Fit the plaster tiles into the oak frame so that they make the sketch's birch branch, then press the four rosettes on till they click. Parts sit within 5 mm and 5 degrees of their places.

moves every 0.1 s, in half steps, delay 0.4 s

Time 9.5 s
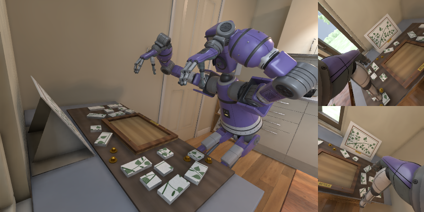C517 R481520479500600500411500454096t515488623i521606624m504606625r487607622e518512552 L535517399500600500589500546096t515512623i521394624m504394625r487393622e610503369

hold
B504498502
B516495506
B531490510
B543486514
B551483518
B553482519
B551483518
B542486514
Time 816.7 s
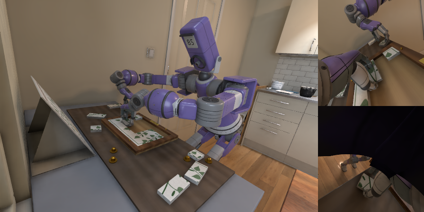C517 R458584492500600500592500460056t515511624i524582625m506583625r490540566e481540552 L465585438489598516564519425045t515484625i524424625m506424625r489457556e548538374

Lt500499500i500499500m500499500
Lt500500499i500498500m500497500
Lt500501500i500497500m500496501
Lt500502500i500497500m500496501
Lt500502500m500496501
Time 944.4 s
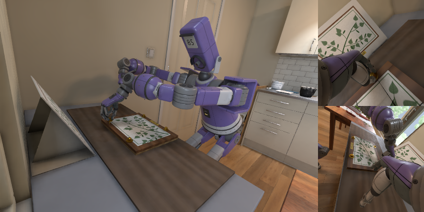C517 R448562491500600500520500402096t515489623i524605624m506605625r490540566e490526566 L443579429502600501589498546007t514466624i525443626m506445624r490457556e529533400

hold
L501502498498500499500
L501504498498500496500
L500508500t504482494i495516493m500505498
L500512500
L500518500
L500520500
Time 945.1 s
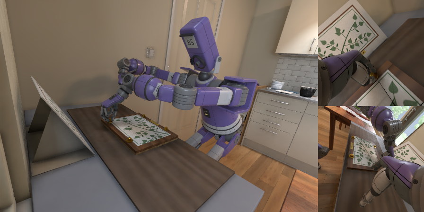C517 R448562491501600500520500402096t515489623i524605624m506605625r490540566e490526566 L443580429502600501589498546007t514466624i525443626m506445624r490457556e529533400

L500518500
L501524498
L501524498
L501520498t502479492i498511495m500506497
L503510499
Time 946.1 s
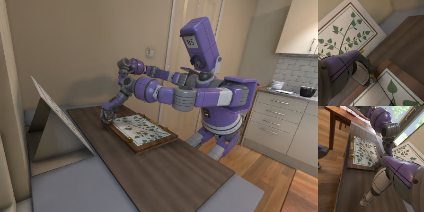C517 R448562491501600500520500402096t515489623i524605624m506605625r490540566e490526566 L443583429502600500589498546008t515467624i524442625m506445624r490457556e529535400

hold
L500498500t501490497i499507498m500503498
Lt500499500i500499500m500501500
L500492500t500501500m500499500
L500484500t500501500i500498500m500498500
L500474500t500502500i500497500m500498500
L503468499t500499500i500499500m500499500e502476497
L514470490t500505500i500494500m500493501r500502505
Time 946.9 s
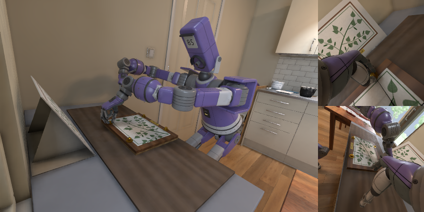C517 R448562491500600500520500402096t515489623i524605624m506605625r490540566e490526566 L443583429503600500589497546009t515468624i525442626m506445624r490457556e528535400

L528476478t500510500i500489500m500487501r500503506
L549484460500498500500t500515500i499484500m500482501r500502507
L569488444t500517500i499483500m500481500r500500505
L587494430500500500500i500487500m500486500r500500504e568498404
L603496421i500493500e586498398
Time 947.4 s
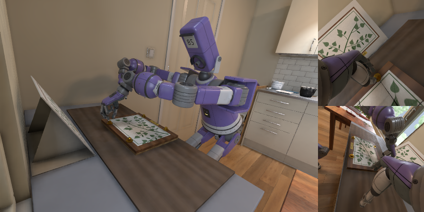C517 R448562491501600500520500402096t515489623i524605624m506605625r490540566e490525566 L444576428503600500589497546015t515470624i524439625m506441624r490458557e529531399

L607492418500500500500e595498407
L609488415e604498415
L609486415e612496424
L608484417501500498500e620496434
L608482417e627496446
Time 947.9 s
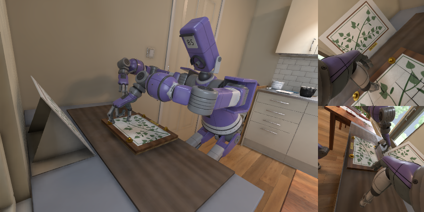C517 R448562491501600500520500402096t515489623i524605624m506605625r490540566e490526566 L463573413502600500589499546057t515489624i524417626m506417625r490460566e544530377

L609484415e634494457
L605484417500500500500
L598486425
L583488437
L570490445
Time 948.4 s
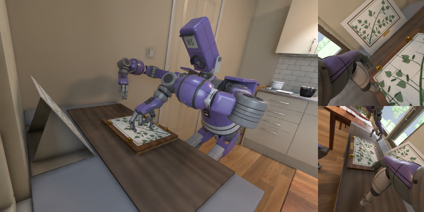C517 R448562491501600500520500402096t515489623i524605624m506605625r490540566e490526566 L492569391500600500589500546059t515490624i524416626m506416625r490460566e575529358

L552492460
L534494472500500500500
L520498484
L510498492
hold
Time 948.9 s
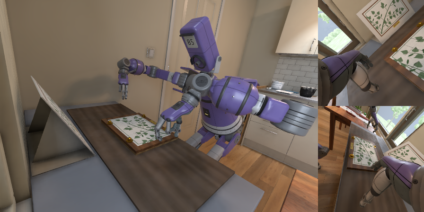C517 R448562491501600500520500402096t515489623i524605624m506605625r490540566e490525566 L516565372500600500589500546059t515490624i524416626m506416625r490460566e607529354

L501500498
hold
hold
hold
hold
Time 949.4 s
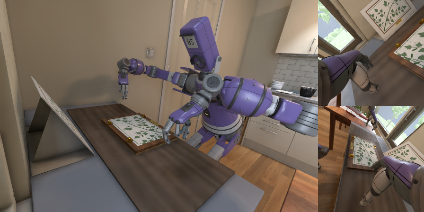C517 R448562491501600500520500402096t515489623i524605624m506605625r490540566e490525566 L521564368500600500589500546059t515490624i524416626m506416625r490460566e614529355

hold
hold
hold
hold
hold
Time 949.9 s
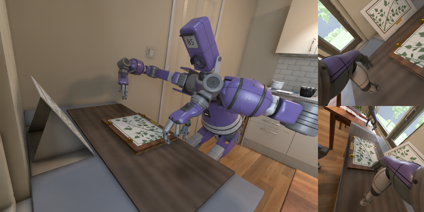C517 R448562491501600500520500402096t515489623i524605624m506605625r490540566e490525566 L521565368500600500589500546059t515490624i524416626m506416625r490460566e614529355

hold
hold
hold
hold
hold
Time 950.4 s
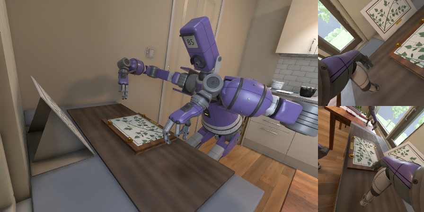C517 R448562491501600500520500402096t515489623i524605624m506605625r490540566e490525566 L521565368500600500589500546059t515490624i524416626m506416625r490460566e614529355

done
